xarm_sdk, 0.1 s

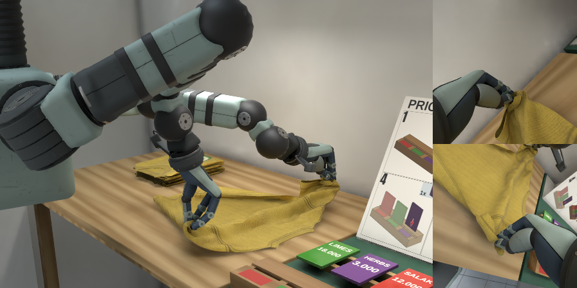R 339 -93 66, -36 4 -93, 93 -9 -37, 0, tips 13 32 105, 18 42 105, 4 40 106, -10 38 102. L 719 6 65, 44 12 -89, -86 -22 -46, 0, tips 13 -34 105, 19 -41 105, 4 -39 105, -11 -38 102. Base. Camera -22 -1080 465, 38 90 -23, 91 -40 -5
right.set_servo_cartesian([338.7, -92.9, 65.8, -158.5, -0.3, 84.0])
right.set_gripper_position(0)
right.move_thumb(12.6, 31.9, 104.6)
right.move_index(18.2, 41.7, 105.4)
right.move_middle(3.6, 39.6, 105.9)
right.move_ring(-10.5, 38.5, 102.4)
left.set_servo_cartesian([718.6, 6.0, 64.9, -152.7, 0.1, -75.4])
left.set_gripper_position(0)
left.move_thumb(12.8, -33.8, 104.5)
left.move_index(18.8, -41.1, 105.2)
left.move_middle(3.6, -38.6, 105.4)
left.move_ring(-10.7, -38.3, 101.9)
base.move(0.0, 0.0, 0.0)

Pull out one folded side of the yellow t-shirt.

right.set_servo_cartesian([337.4, -90.0, 60.2, -158.4, -0.3, 83.8])
right.move_thumb(18.1, 69.7, 81.4)
right.move_index(14.3, 16.9, 91.4)
right.move_middle(5.1, 27.1, 98.5)
right.move_ring(-10.5, 38.6, 102.4)
left.set_servo_cartesian([717.6, 8.6, 58.0, -153.1, -0.2, -74.9])
left.move_thumb(18.8, -70.8, 80.6)
left.move_index(13.9, -17.3, 91.3)
left.move_middle(4.7, -26.0, 98.2)
left.move_ring(-10.7, -38.2, 101.9)
base.move(-0.1, 0.0, 0.0)
